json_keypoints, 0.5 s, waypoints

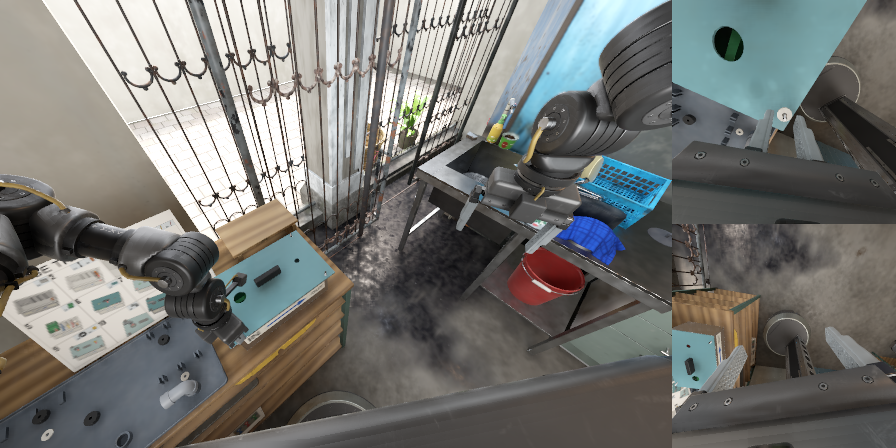R 358 -350 431, 0 0 -100, -58 -81 0, 110. L 344 207 162, 0 0 -100, -69 -72 0, 29. Base. Camera 128 -12 769, 66 -10 -74, -15 -99 0
{"right": {"points": [358.5, -350.4, 550.9, 396.0, -297.4, 430.8, 320.2, -403.1, 431.0]}, "left": {"points": [343.7, 207.1, 282.3, 327.0, 189.3, 162.3, 361.0, 224.5, 162.3]}, "base": [0.0, 0.0, 0.000]}

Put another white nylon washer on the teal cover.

{"right": {"points": [358.1, -350.4, 551.0, 395.6, -297.5, 430.9, 319.9, -403.1, 431.1]}, "left": {"points": [321.6, 294.3, 285.8, 308.2, 270.5, 165.8, 336.1, 317.9, 165.9]}}
